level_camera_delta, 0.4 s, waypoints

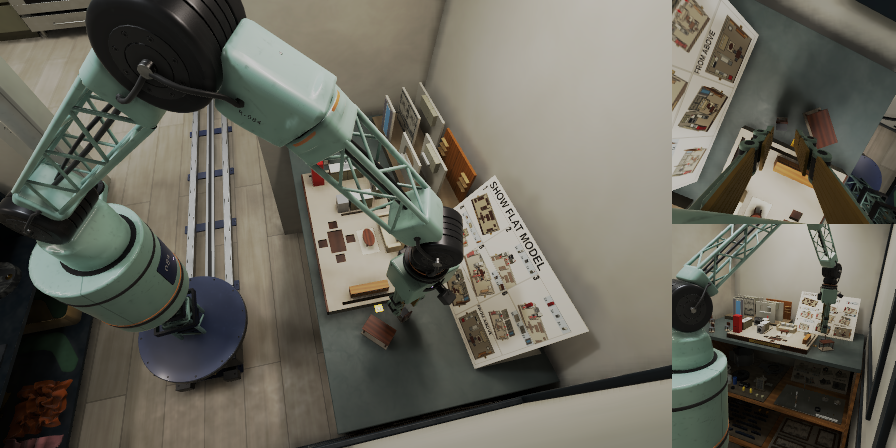R 171 842 290, -1 100 0, -88 -1 -48, 41. Base. Camera 949, -1 84 54, 100 1 0

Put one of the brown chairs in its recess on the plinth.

R510512492500494499500 B500500500
